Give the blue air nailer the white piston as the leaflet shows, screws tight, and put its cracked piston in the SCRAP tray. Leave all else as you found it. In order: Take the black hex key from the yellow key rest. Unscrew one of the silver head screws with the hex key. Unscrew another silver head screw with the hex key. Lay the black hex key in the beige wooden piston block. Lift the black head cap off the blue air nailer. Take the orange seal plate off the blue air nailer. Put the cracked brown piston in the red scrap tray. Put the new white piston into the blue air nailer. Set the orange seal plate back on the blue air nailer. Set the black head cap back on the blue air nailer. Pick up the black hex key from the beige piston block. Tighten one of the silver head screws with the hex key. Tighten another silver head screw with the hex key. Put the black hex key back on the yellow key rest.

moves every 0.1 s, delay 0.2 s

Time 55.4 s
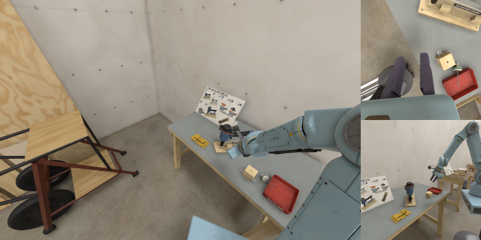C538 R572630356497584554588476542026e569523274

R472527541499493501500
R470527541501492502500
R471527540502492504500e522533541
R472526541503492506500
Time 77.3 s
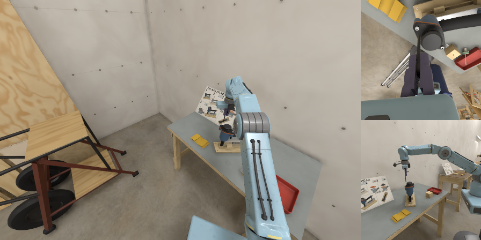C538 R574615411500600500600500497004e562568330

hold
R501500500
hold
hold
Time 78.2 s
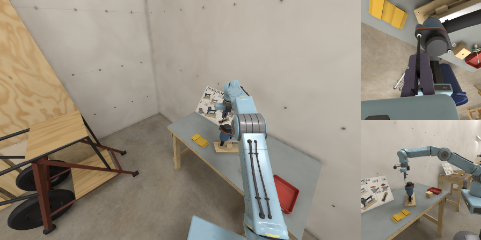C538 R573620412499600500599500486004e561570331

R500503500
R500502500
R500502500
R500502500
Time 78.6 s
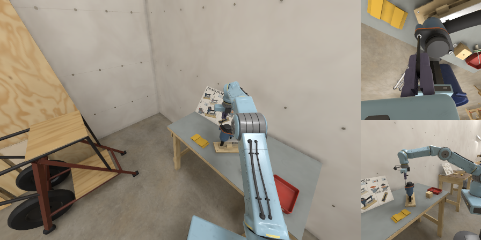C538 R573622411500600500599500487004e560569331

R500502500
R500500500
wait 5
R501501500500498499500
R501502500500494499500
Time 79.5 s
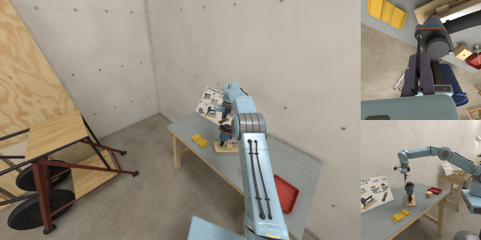C538 R573622411499600500599500487004e560569331

R501502500500482500500
R501503501500469501500
R501503502500460501500
R501503502499455500500
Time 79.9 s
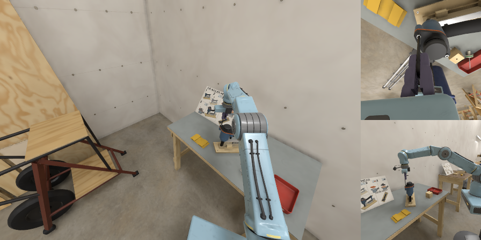C538 R573622411500600500600500506004e561569331

R501503502499453500500
R501503502500452501500
R500504502500453501500
R500504503499456500500
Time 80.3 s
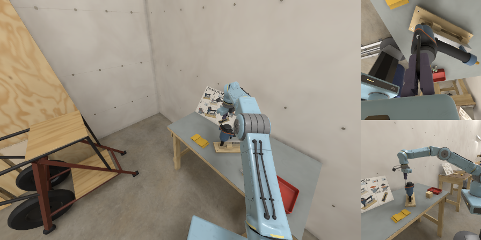C538 R574622412500600500575500566004e564570331

R500504502499472500500
R500503501500490500500
hold
hold
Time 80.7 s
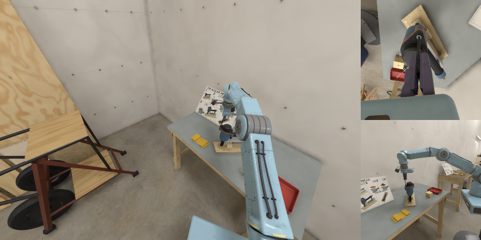C538 R574623413500600500534500594004e566572332

hold
R500501501
R500502501
hold
hold
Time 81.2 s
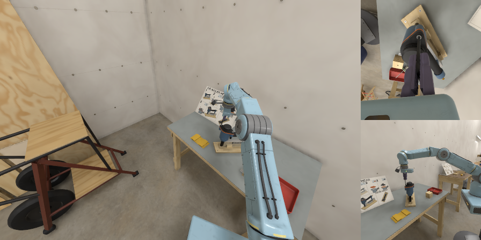C538 R574623413500600500534500594004e566572332

R499501501500479500500
R499500502500457500500
R499500502500450501500
R499500502500449501500
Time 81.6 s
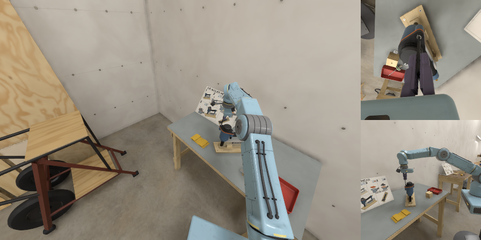C538 R574623413500600500513500599004e566572332

R498500502500449501500
R497500502500449500500
R497500501500449500500
R497500500500449500500
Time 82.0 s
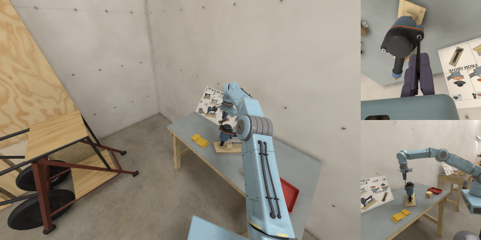C538 R573623414500600500433500574004e568574332

R498500500500449501500
R498500499500448501500
R498500499500447501500
R498500498500446500500e508498498
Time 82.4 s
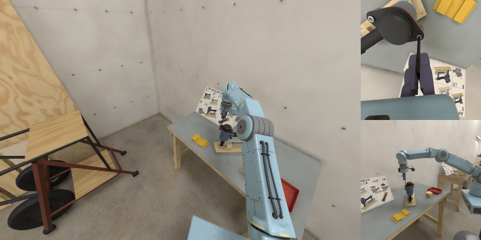C538 R572623414500600500401500517004e568574332

R498500498500447500500
R499500498500447501500
R500500497500447501500
R500500497500447500500
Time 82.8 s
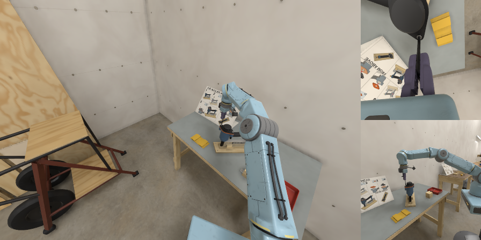C538 R571623413500600500419500441004e571573332

R501500497500448500500
R501500498500450501500
R502501498500449501500
R502501498500449500500
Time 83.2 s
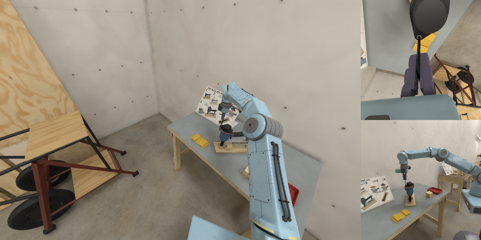C538 R571623412500600500485500401004e573572330

R502501499500462500500
R501501500500483500500
hold
hold
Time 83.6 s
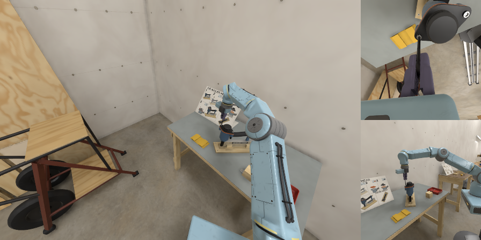C538 R572623411500600500546500411004e575571330

R500498501500502500500
R500495501500507500500
R500495501500524499500
R499497502500542499500
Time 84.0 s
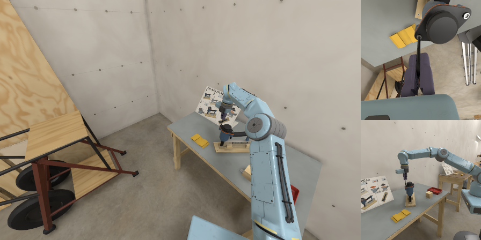C538 R572623411500600500544500410004e575571330

R498499502500550500500
R499500502500552499500e497502502
R500499502500552499500
R500501503500552499500
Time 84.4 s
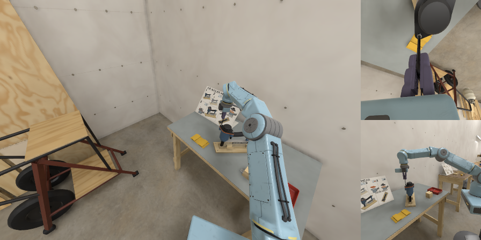C538 R572621412500600500484500401004e573572330

R500501503500553499500
R501500502500553500500
R501500502500553500500
R502500502500552499500
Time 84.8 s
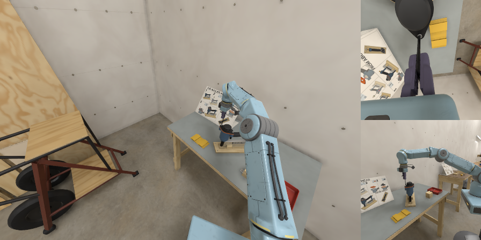C538 R572622413500600500419500442004e571573332

R502500501500552499500
R502500500500553499500
R502499500500553500500
R502500500500552500500
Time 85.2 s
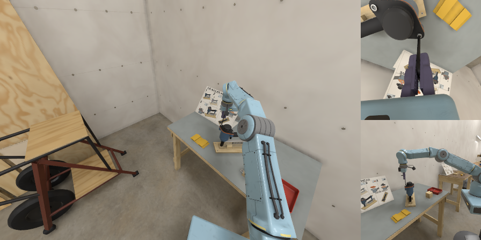C538 R573622414500600500401500517004e569574332

R503500500500551499500
R503500499500550499500e501499499
R502500498500550500500
R503500498500550500500
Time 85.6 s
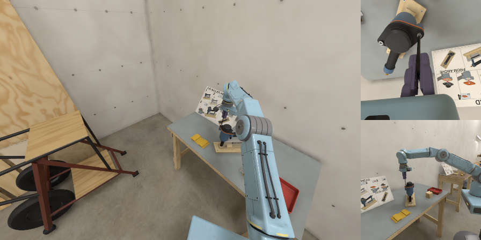C538 R573621414500600500442500581004e567574333

R501500498500550500500
R500500498500551500500
R501499497500551499500
R500499498500550499500
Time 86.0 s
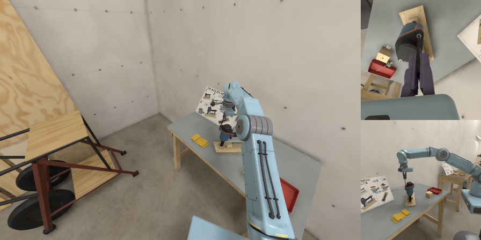C538 R574622413500600500514500599004e567572332

R499500498500550500500
R499500498501550500500
R499500498501551499500
R498500498500552499500
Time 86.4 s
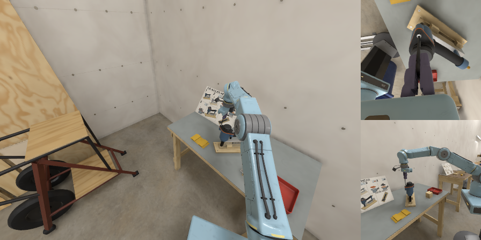C538 R574621412500600500583500555004e564570331

R499500499500547500500
R499500499500532500500
R499500499500517500500
R500501500500507500500
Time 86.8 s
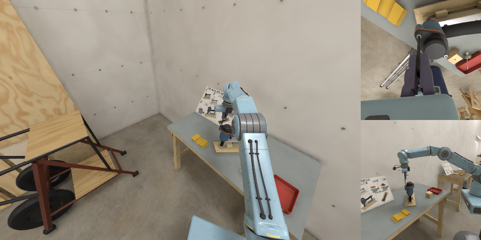C538 R573622411500600500600500497004e561569331

R501503500
R500504500
R499504500
hold
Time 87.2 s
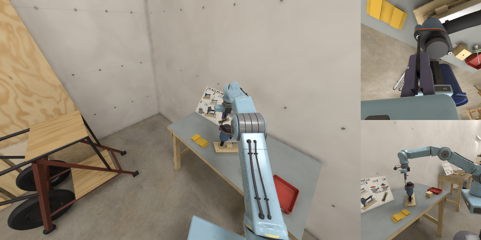C538 R573622411500600500599500487004e560569331

hold
R500502500
R500499500
R500496500
R499494500
hold
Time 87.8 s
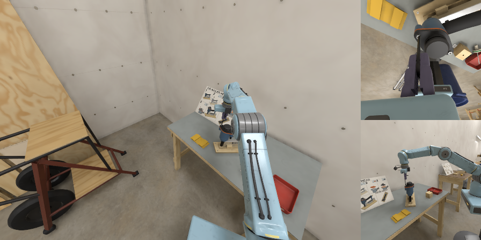C538 R573622411500600500599500487004e560569331

R500498500
hold
hold
R500503500
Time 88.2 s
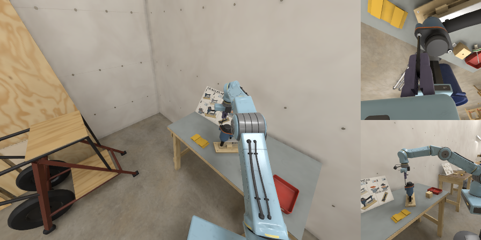C538 R573621411500600500599500487004e560569331

R499505500
R499505500
R500503500e503500499
R500502500e503500498
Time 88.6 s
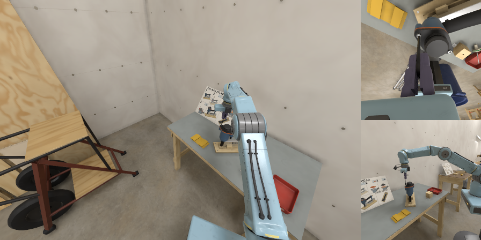C538 R573621411500600500599500487004e560569331

R501502500
R500502500
R500502500
R500501500
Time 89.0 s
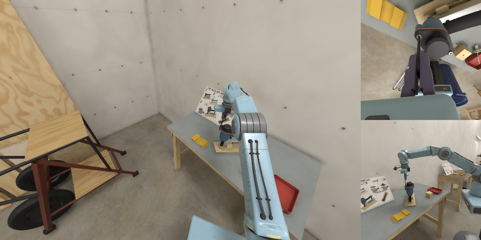C538 R573622411500600500599500487004e561569331

hold
hold
R501500501500479500500
R502500501500457500500
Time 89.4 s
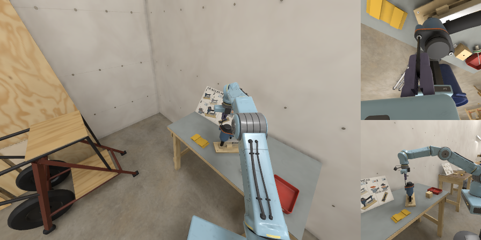C538 R573623411500600500599500487004e561569331

R502500502500449500500
R502500502500449501500
R502500502500449501500
R501500502500449501500
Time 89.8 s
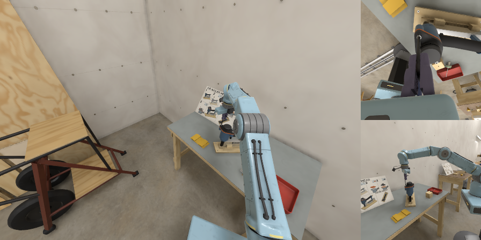C538 R574623412500600500584500554004e564570331

R500500503500448500500
R500500503500449500500
R499500502500449500500
R499500502500449500500
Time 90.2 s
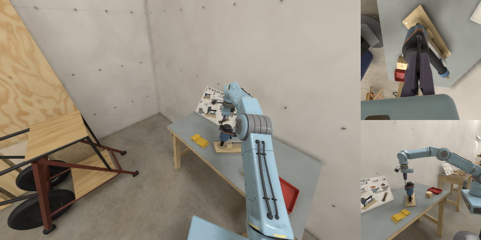C538 R574623412500600500533500595004e566571331

R498500502500449500500
R498500502500449501500
R498500502500449501500
R497500501500448500500
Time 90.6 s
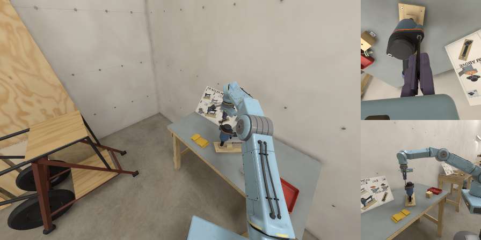C538 R574623413500600500458500591004e567573332

R497500500500448500500
R497500500500449500500
R498500499500449501500e508500499
R498500499500449501500
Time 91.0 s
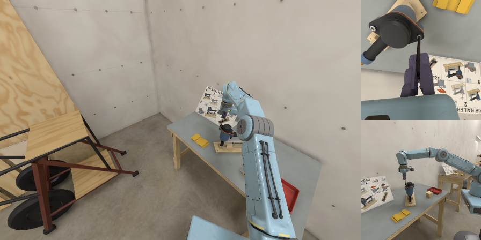C538 R573623414500600500406500535004e568574332

R498500499500449501500
R498500498500448500500
R499500498500449500500
R499500498500449501500
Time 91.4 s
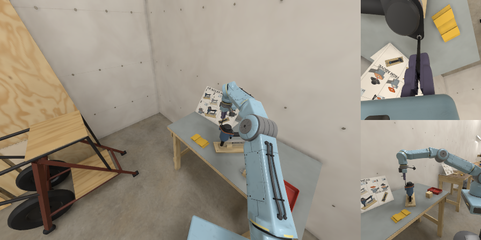C538 R572623413500600500413500452004e571573332

R500500498500449501500
R500500497500448501500
R501500498500449501500
R501500498500450500500
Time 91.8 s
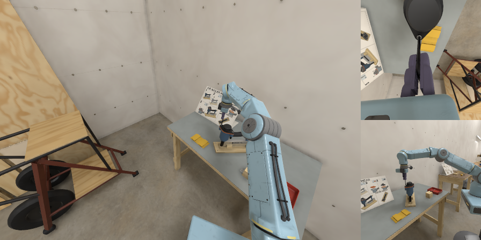C538 R571623412500600500472500404004e573572330

R501500498500449500500
R501499498500459501500
R501496499
R500495500500507500500
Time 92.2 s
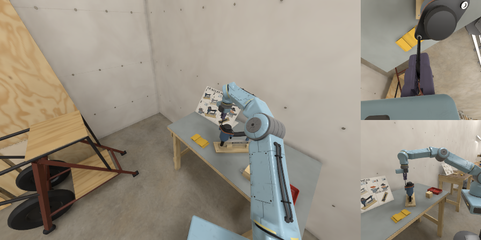C538 R572623411501600500536500407004e575571330

R499495501500531499500e498501502
R498499502500546499500
R499501503500551500500
R499500503500552500500
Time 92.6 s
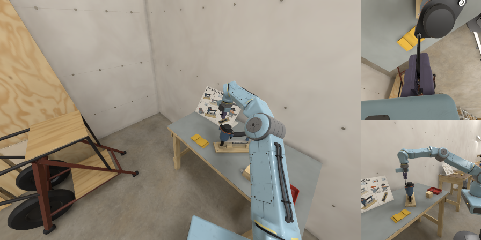C538 R572621412500600500515500401004e575571330

R500500502500552499500
R500500502500553499500
R501499503500553499500
R502500502500552500500
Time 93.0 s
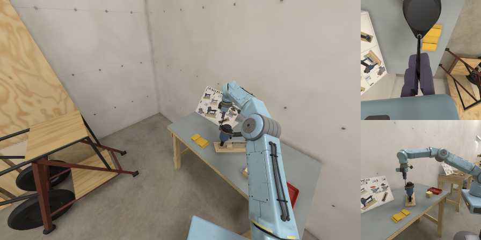C538 R571621413500600500441500419004e572572331

R501501502500552500500
R502500501500553499500
R502500501500552499500
R502500501500551500500
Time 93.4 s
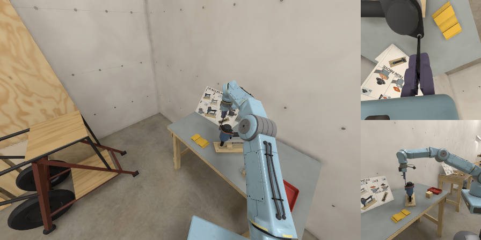C538 R572621414500600500401500486004e570573332

R502500500500551500500e501502501
R502501500500550500500
R503500499500551500500
R502499498500550499500
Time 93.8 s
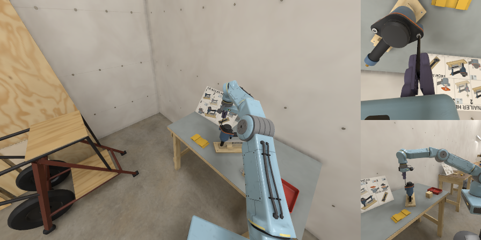C538 R573621414500600500425500566004e569574332

R502500498500550499500
R502500498500550500500
R501500498500550500500
R501499498500551500500
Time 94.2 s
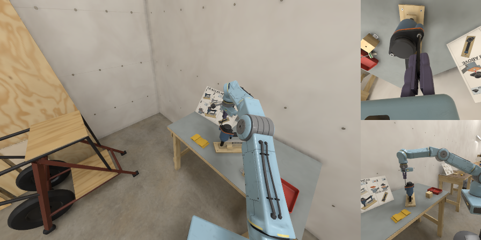C538 R574621413500600500482500598004e568573332

R501499498500551500500
R500500497500550500500
R499501497500550499500
R499500498500551499500
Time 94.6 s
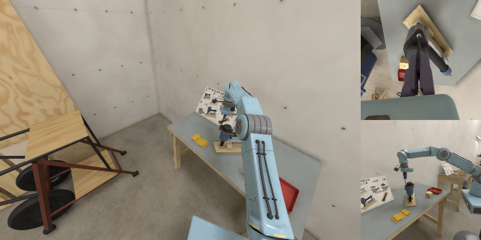C538 R574621412500600500554500584004e566571331

R499499498500551500500e496496498
R498499498500552500500
R499500499501543499500
R499501500500527499500
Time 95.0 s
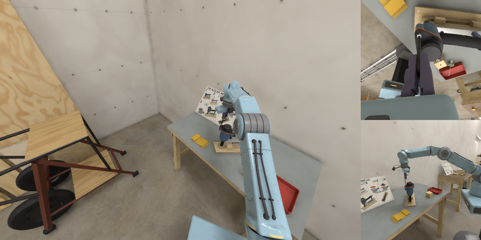C538 R573621411500600500597500523004e563569331

R499501500500513500500
R500502500
R500503499
R500504499
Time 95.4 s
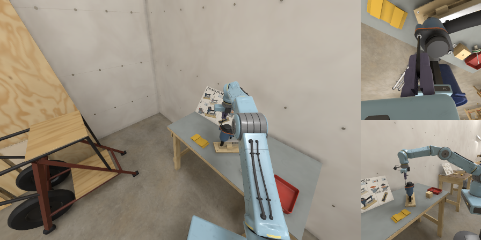C538 R573622411500600500599500487004e561569331

R500503500
hold
hold
R501501501500479500500
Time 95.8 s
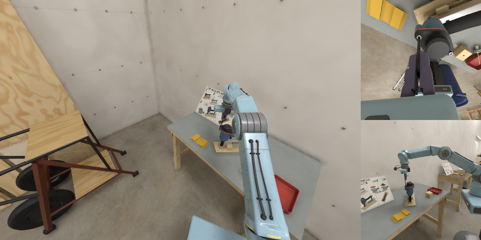C538 R573623411500600500599500487004e561568330

R502501501500458500500
R502501502500449500500
R502501502500448500500
R501501503499449501500
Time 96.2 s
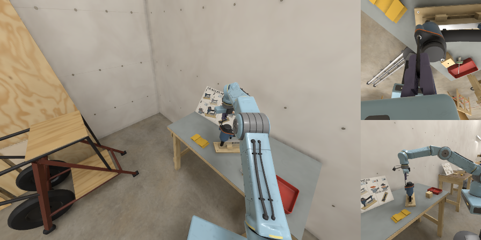C538 R573623411500600501596500527004e562569330

R501501503499449500500
R500501503500449500500
R500501503500449501500
R500501503500449501500
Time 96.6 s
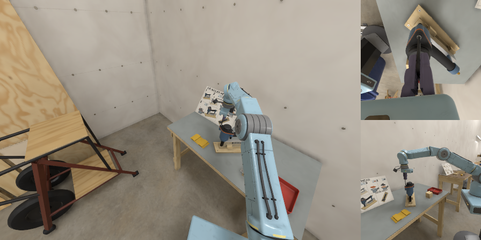C538 R574623412500600500541500591004e566571331

R499501502500449500500
R498501502500449500500
R498501502500449500500e506505501
R498501502500449500500
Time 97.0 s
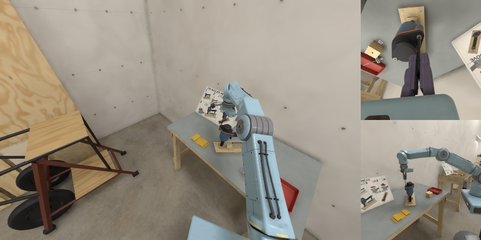C538 R574623413500600500466500594004e567573332

R498501501500448500500
R497501501500448500500
R497501500500449501500
R498501500500449501500
